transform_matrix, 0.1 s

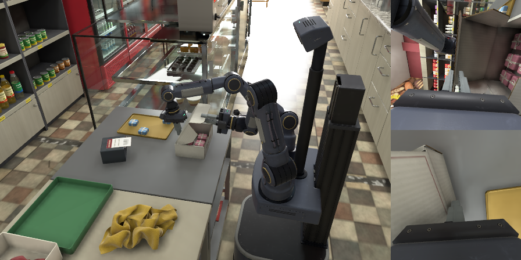R 569 -32 758, -19 -1 -98, 97 -13 -19, 0. L 428 12 891, 100 4 9, 9 0 -100, 12. Base. Camera 89 1261 1661, 25 -80 -54, -96 -27 -3
right matrix: 0.130 0.972 -0.193 0.569 0.991 -0.134 -0.010 -0.032 -0.036 -0.190 -0.981 0.758; gripper: 0.000
left matrix: 0.041 0.091 0.995 0.428 -0.999 0.003 0.041 0.012 0.001 -0.996 0.091 0.891; gripper: 0.012
base: 0.000 0.000 0.000

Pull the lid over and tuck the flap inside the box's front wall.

right matrix: 0.130 0.972 -0.194 0.569 0.991 -0.135 -0.011 -0.033 -0.036 -0.191 -0.981 0.758
left matrix: 0.041 0.045 0.998 0.424 -0.999 -0.002 0.041 0.012 0.003 -0.999 0.045 0.875; gripper: 0.052
